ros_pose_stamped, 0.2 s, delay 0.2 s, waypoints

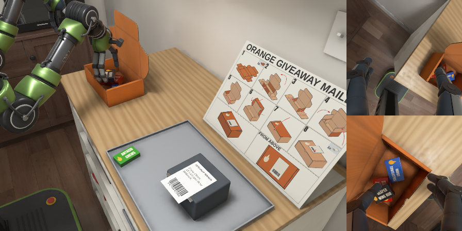R 512 -12 115, 7 -8 -99, -74 -67 0, 97, tips 0 -58 145, 12 56 146, -12 56 147. L 463 307 182, 30 -1 -95, 51 -85 17, 126, tips 0 76 146, 12 -74 147, -12 -74 147. Base. Camera 235 -916 624, 41 67 -62, 85 -52 1
right_pose: {position: {x: 0.5121, y: -0.0117, z: 0.1152}, orientation: {x: 0.913, y: -0.406, z: 0.046, w: 0.021}}
right_gripper: {position: 0.0971}
right_thumb: {thumb_x: 0.0000, thumb_y: -0.0579, thumb_z: 0.1452}
right_index: {index_x: 0.0115, index_y: 0.0563, index_z: 0.1465}
right_middle: {middle_x: -0.0115, middle_y: 0.0563, middle_z: 0.1465}
left_pose: {position: {x: 0.4629, y: 0.3074, z: 0.1817}, orientation: {x: 0.950, y: 0.274, z: 0.146, w: 0.046}}
left_gripper: {position: 0.1261}
left_thumb: {thumb_x: 0.0000, thumb_y: 0.0757, thumb_z: 0.1456}
left_index: {index_x: 0.0115, index_y: -0.0743, index_z: 0.1467}
left_middle: {middle_x: -0.0115, middle_y: -0.0737, middle_z: 0.1465}
base: {forward: 0.0000, left: 0.0000, turn_left: 0.000}

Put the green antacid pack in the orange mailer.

right_pose: {position: {x: 0.4843, y: -0.1184, z: 0.1158}, orientation: {x: 0.862, y: -0.504, z: 0.043, w: 0.030}}
right_gripper: {position: 0.0975}
right_thumb: {thumb_x: 0.0000, thumb_y: -0.0582, thumb_z: 0.1452}
right_index: {index_x: 0.0115, index_y: 0.0567, index_z: 0.1464}
right_middle: {middle_x: -0.0115, middle_y: 0.0564, middle_z: 0.1465}
left_pose: {position: {x: 0.4631, y: 0.3076, z: 0.1816}, orientation: {x: 0.950, y: 0.270, z: 0.148, w: 0.043}}
left_gripper: {position: 0.1257}
left_thumb: {thumb_x: 0.0000, thumb_y: 0.0756, thumb_z: 0.1456}
left_index: {index_x: 0.0115, index_y: -0.0742, index_z: 0.1468}
left_middle: {middle_x: -0.0115, middle_y: -0.0740, middle_z: 0.1464}
base: {forward: 0.0000, left: -0.0003, turn_left: 0.000}
